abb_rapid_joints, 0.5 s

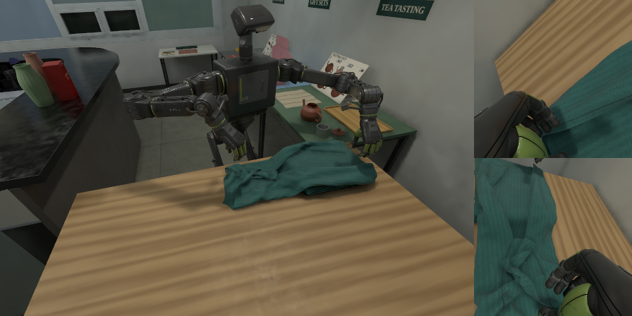R joints 90 78 -80 126 97 -68 13, 371 -241 983, -19 3 -98, 78 62 -13, 25, tips 15 27 124, 21 67 126, 4 66 125, -12 67 121, -28 69 109. L joints 77 48 -68 89 71 -78 22, 558 246 941, -19 6 -98, -94 28 20, 35, tips 15 -22 125, 21 -72 126, 4 -72 125, -12 -72 121, -28 -75 109. Torso joints 384. Base. Camera 979 -520 1488, -70 33 -63, 45 89 -3
T_ROB_R: MoveAbsJ [89.9,77.9,-80.2,125.6,97.4,-67.6,12.5], vmax, fine, tool0;
T_ROB_R: g_MoveTo 24.7;
T_ROB_R: Set_thumb [14.9,26.8,124.4];
T_ROB_R: Set_index [21.1,66.7,125.8];
T_ROB_R: Set_middle [3.9,66.4,125.2];
T_ROB_R: Set_ring [-12.4,67.0,121.4];
T_ROB_R: Set_little [-27.8,69.0,109.3];
T_ROB_L: MoveAbsJ [76.9,47.8,-68.1,89.0,71.3,-78.3,21.6], vmax, fine, tool0;
T_ROB_L: g_MoveTo 35.3;
T_ROB_L: Set_thumb [15.1,-21.8,124.6];
T_ROB_L: Set_index [21.1,-72.3,125.7];
T_ROB_L: Set_middle [4.1,-71.8,125.3];
T_ROB_L: Set_ring [-12.4,-71.9,121.1];
T_ROB_L: Set_little [-27.6,-74.8,109.1];
Set_torso [383.6];
Set_base [0.0,0.0,0.0];

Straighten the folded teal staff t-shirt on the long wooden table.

T_ROB_R: MoveAbsJ [89.9,78.0,-80.2,125.7,97.5,-67.5,12.5], vmax, fine, tool0;
T_ROB_R: g_MoveTo 24.4;
T_ROB_R: Set_thumb [14.7,26.7,123.9];
T_ROB_R: Set_index [21.2,67.4,125.6];
T_ROB_R: Set_middle [3.9,66.0,125.0];
T_ROB_R: Set_little [-27.7,69.1,109.3];
T_ROB_L: MoveAbsJ [75.4,40.6,-70.2,78.7,68.5,-78.1,22.9], vmax, fine, tool0;
T_ROB_L: g_MoveTo 35.5;
T_ROB_L: Set_thumb [15.1,-21.9,124.6];
T_ROB_L: Set_index [21.0,-72.5,124.9];
T_ROB_L: Set_ring [-12.3,-71.5,121.4];
T_ROB_L: Set_little [-27.5,-74.9,109.1];
Set_base [0.0,0.1,0.0];
